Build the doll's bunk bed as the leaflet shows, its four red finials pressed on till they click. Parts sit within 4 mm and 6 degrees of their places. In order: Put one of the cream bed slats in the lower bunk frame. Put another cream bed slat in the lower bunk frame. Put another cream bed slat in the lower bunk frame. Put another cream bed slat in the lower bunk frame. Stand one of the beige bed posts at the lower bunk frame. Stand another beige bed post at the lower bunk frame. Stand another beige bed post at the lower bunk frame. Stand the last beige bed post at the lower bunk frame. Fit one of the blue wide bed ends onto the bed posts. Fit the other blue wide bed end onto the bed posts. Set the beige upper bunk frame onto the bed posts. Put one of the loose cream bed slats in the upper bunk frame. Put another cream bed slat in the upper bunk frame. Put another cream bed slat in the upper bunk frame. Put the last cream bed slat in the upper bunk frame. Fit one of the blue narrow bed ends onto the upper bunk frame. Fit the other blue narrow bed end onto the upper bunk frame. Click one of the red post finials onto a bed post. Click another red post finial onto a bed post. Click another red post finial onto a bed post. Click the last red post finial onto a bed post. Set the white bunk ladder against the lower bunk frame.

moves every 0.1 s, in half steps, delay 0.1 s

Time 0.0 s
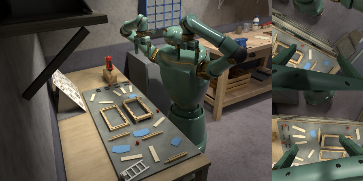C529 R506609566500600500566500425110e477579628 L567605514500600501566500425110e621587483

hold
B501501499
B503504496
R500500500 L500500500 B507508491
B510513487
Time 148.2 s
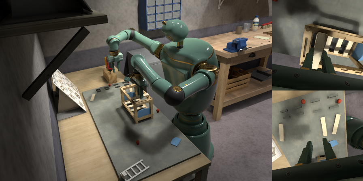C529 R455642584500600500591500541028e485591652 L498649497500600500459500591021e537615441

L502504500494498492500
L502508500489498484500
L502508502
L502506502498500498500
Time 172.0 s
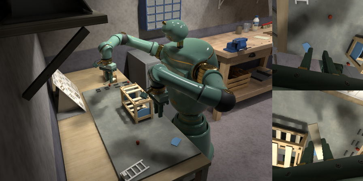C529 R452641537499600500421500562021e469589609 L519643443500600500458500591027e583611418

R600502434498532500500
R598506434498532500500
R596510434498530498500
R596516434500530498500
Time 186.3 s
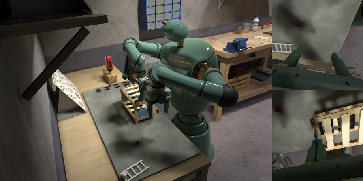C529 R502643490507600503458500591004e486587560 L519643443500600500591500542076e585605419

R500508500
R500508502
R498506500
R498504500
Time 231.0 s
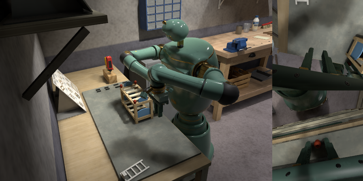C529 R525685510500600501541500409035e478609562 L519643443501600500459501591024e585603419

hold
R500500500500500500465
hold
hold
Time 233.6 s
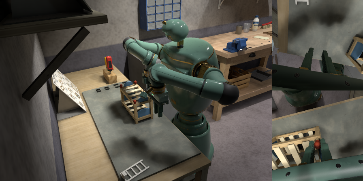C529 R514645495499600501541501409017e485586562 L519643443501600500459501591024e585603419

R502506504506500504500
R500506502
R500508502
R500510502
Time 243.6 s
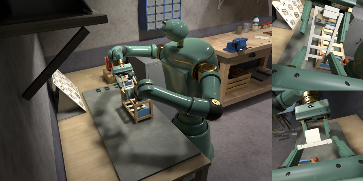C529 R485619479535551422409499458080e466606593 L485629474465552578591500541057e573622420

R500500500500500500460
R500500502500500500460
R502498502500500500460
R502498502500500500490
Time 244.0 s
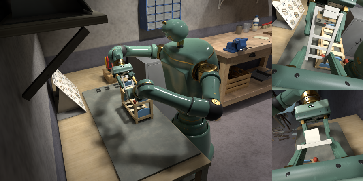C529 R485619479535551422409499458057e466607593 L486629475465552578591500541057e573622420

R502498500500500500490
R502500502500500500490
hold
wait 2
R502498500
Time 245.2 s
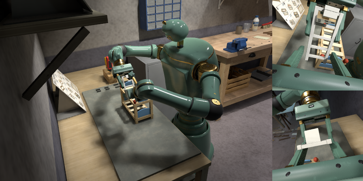C529 R486619479535551422409499459057e466606593 L486629474465552578591500541074e573622420

R498496506 L504494496
R497490514 L509488486
R507488530506506498500 L519484471496500498500
R528488549518514493500 L528484459490500494500
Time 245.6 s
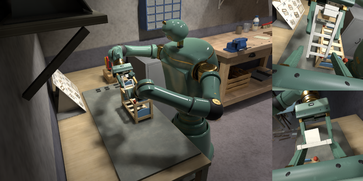C529 R485618480535551422409499459057e465606595 L486628473465552578591500541074e573622420

R554490564528524491500 L540496450478500489500
R579496569536534489500 L550518452463500483500
R589502575540542489500 L556532456451500480500
R587504581538544489500 L558538456447500476500
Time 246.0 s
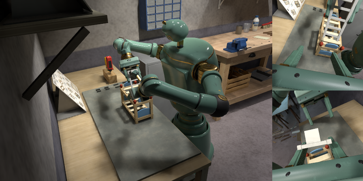C529 R496617493525564427403511477057e468593604 L494628463469567568591499541074e579616419

R583502589536548491500 L560538456445500476500
R578502593534550493500 L560536456447500476500
R569508589530552495500e557418514 L560534454447500474500
R559518582528552497500e558424502 L560532452445500474500
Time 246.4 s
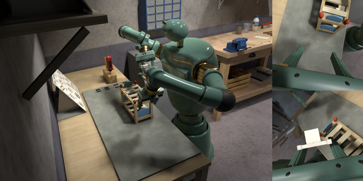C529 R513618512505580441403519517057e477574609 L507636453483591537591500542074e583610418

R536542561524554499500 L552528458451500478500
R503574530522556501500 L539520471465500483500
R476598507518558505500 L521512481480500489500
R462608497514558507500 L508506492490502494500
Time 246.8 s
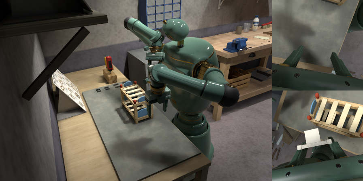C529 R520628525484590458419513558057e487561605 L519642444498600505591500542074e585605419

R460606495510554510500
R460600493506550512500e522514397
R466580491502536512500
R476550491500520508500
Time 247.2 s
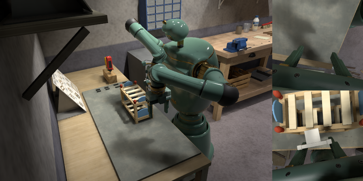C529 R511652524464591477450502587057e491562583 L519643443501600500591499541074e585604419

R486524497500508504500
hold
R500500500
R502500498500500500500
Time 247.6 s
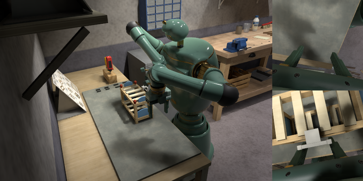C529 R507659523459589481458500591057e492565576 L519643443501600500591499541074e585604419

hold
hold
R498498500
R496500500
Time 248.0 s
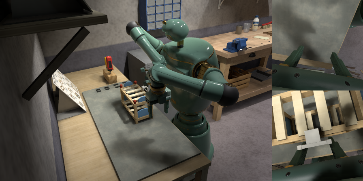C529 R508659523459589481458500591057e492565576 L519643443501600500591499541074e585604419

R494504500
R494504498
R492504498498502502500
R492504500
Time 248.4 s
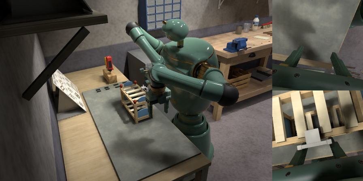C529 R506660522459589481458500591057e491566576 L519643443501600500591499541074e585604419

R496504500
R498506500
R500510500
R502510500
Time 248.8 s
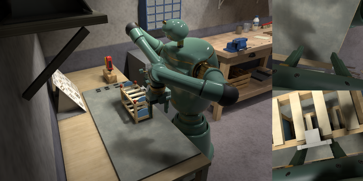C529 R505661522458589481459500591057e491566575 L519643443501600500591499541074e585604419

R500512500
R500510502
R500510502
R502510500
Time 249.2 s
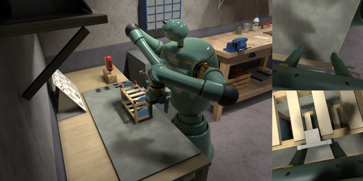C529 R505663522458589481459500591057e490568574 L519643443501600500591499541074e585604419

R502506500
R500506500
hold
hold
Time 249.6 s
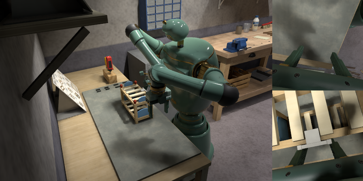C529 R505664522457588481459500591057e490568573 L519643443501600500591499541074e585604419

R500500500
hold
hold
hold
hold
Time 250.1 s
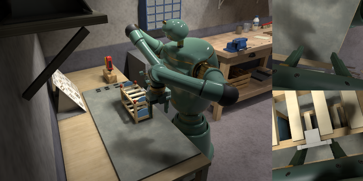C529 R505664522458589481459500591057e490568573 L519643443501600500591499541074e585604419

hold
R500500500500500500515
hold
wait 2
R504492502
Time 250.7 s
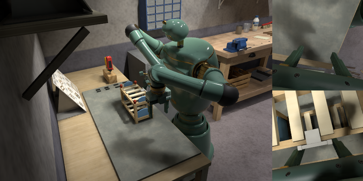C529 R505665522458589481459500591072e490569573 L519643443501600500591499541074e585604419

R508482504
R512458506502500496500
R512428506504500494500
R506408508504500492500
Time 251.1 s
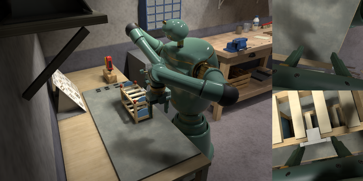C529 R506660522459589482459500591072e491566576 L519643443501600500591499541074e585604419

R500400512506500488500
R481416529507500486500
R456450556507500486500
R435478576505500486500
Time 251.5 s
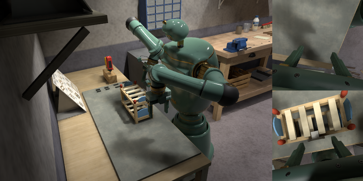C529 R506640526467593485459500591072e490560592 L520643443501600500591499541074e585604419

R425494587507500486500
R423500593507502486500
R421502595507502486500
R420502597509500486500e492552608
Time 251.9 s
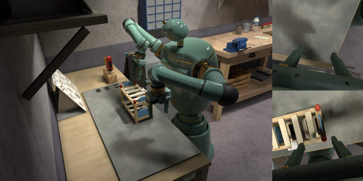C529 R490637544477597489459501591072e484566618 L519643443501600500591499541074e585604419

R419502595510500488500e496558596
R421504593508502488500e501560584
R421502595508502488500e505562574
R423506593510500488500e508550558
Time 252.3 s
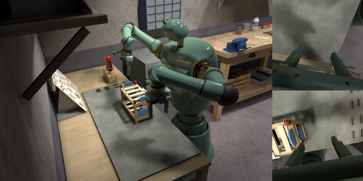C529 R473637564488599493459501591072e483579640 L519643443501600500591499541074e585604419

R427512587510500488500e508542544
R442518568510500488500e501534526
R468526541508502492500
R485522521504502496500
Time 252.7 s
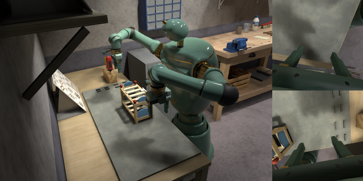C529 R458639582499600498458501591072e484589651 L519643443501600500591499541074e585604419

R494510508
hold
hold
hold
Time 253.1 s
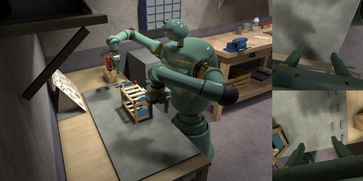C529 R455642584501600500459501591072e484591651 L519643443501600500591499541074e585604419

hold
hold
hold
hold
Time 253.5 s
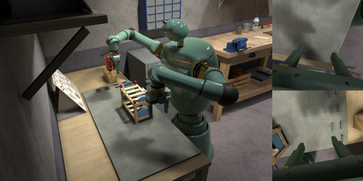C529 R455642584501600500459500591072e484591651 L519643443501600500591499541074e585604419

hold
hold
hold
hold
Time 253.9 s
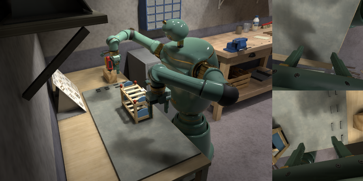C529 R455642584500600500459500591072e484591651 L519643443501600500591499541074e585604419

done
